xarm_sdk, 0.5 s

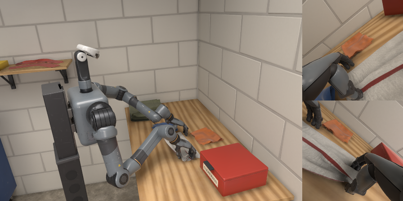R 509 -202 17, 1 1 -100, 97 -23 0, 50, tips 17 18 124, 27 81 125, 6 88 124, -16 85 121. L 612 16 17, 1 -3 -100, -98 19 -2, 75, tips 16 -1 123, 28 -92 125, 6 -93 125, -17 -92 121. Base. Camera -120 -1192 844, 38 85 -37, 90 -43 -6
right.set_servo_cartesian([509.4, -202.5, 16.6, 179.8, -0.8, 77.0])
right.set_gripper_position(445)
right.move_thumb(17.1, 17.6, 123.8)
right.move_index(26.6, 80.8, 124.6)
right.move_middle(5.6, 88.0, 124.1)
right.move_ring(-16.0, 85.4, 121.0)
left.set_servo_cartesian([612.3, 15.7, 17.0, -179.1, -1.4, -101.2])
left.set_gripper_position(660)
left.move_thumb(16.4, -1.3, 122.8)
left.move_index(27.7, -91.8, 124.6)
left.move_middle(5.6, -92.9, 124.9)
left.move_ring(-16.6, -91.7, 121.1)
base.move(0.0, 0.0, 0.0)

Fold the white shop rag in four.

right.set_servo_cartesian([517.9, -204.3, 14.0, 179.8, -0.8, 77.0])
right.set_gripper_position(377)
right.move_thumb(17.2, 18.4, 122.7)
right.move_index(26.6, 75.8, 124.6)
right.move_middle(5.6, 78.8, 124.0)
right.move_ring(-15.3, 72.4, 121.1)
left.set_servo_cartesian([621.9, 14.0, 12.8, -179.1, -1.4, -101.2])
left.set_gripper_position(508)
left.move_thumb(16.5, -7.2, 123.0)
left.move_index(27.9, -92.5, 125.1)
left.move_middle(5.6, -92.4, 124.2)
left.move_ring(-17.0, -91.9, 121.1)
